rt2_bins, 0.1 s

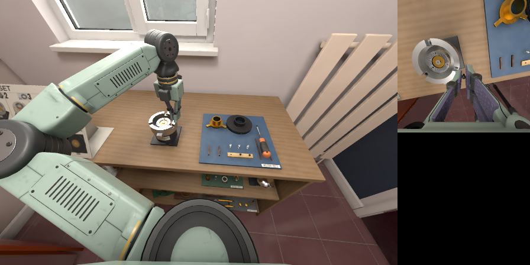R 645 105 165, 0 -1 -100, -29 -96 1, 8. Base. Camera 235 1 521, 67 1 -74, 1 -100 0

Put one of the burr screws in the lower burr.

0 134 147 129 128 128 128 255 128 128 128
